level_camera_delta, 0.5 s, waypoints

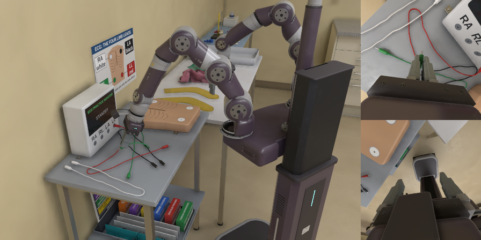R 186 607 1446, 0 100 0, 84 0 54, 94. L -238 720 1149, -40 92 -5, -28 -7 96, 11. Base. Camera 805, -1 47 88, 100 1 0

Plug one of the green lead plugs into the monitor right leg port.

R500500500500500500500 L465520577497558535489 B500500500
